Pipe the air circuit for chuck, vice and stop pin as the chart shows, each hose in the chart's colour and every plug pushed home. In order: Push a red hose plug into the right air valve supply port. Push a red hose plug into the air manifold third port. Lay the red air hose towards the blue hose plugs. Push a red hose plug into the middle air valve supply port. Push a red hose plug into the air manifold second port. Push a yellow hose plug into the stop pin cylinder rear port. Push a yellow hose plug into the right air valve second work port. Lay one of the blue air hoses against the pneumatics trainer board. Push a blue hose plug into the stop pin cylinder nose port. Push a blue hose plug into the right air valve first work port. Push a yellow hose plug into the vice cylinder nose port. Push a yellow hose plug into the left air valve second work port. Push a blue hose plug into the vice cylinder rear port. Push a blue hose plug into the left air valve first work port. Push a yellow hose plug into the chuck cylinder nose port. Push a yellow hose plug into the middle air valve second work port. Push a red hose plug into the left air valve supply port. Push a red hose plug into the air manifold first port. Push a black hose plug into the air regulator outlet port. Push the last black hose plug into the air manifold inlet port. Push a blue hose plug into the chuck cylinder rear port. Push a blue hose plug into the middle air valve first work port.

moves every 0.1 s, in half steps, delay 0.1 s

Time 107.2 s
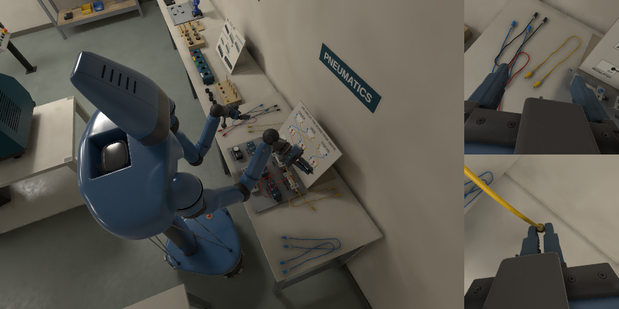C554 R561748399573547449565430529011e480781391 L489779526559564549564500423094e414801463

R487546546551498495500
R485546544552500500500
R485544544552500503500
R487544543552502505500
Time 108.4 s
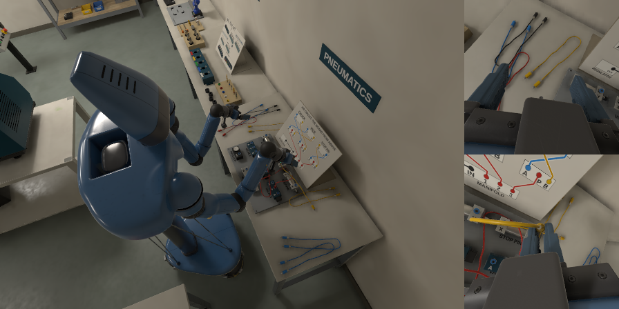C554 R551779429558580518571461441011e474789381 L489779526559564549564500423094e414801463

R489572536542516527500
R490590532535514525500
R491600523527510519500
R495582512515504511500
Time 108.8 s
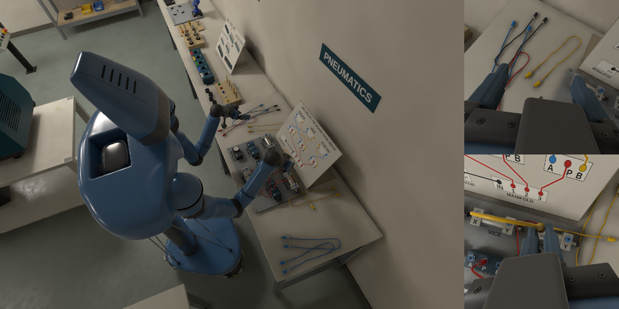C554 R549796436544582535568495427011e469793374 L489779526559564549564500423094e414801463

R498554504505502503500
R500526500
hold
hold
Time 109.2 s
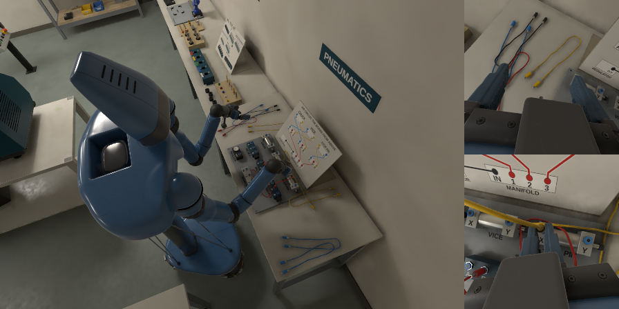C554 R549807437542582539567500426011e467795372 L489779526559564549564500423094e414801463

hold
hold
hold
hold
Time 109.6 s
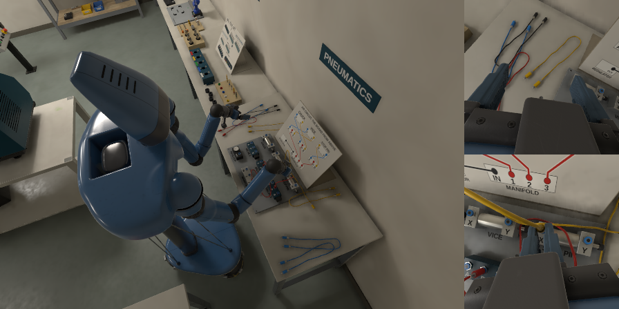C554 R549807437542582539567500426011e467795372 L489779526559564549564500423094e414801463

R500500500
hold
R500502500
R500512500
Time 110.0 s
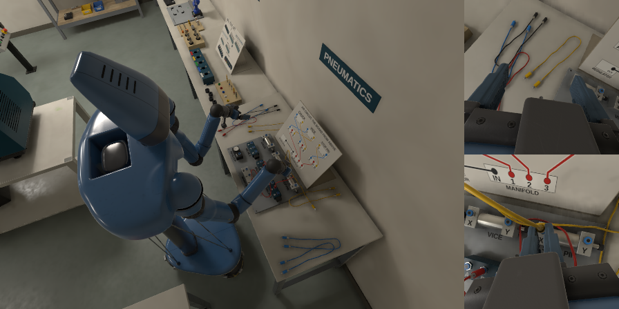C554 R549807437543582538567500426011e467795372 L489779526559564549564500423094e414801463

R500524500
R500526500
R500522500
R499518498
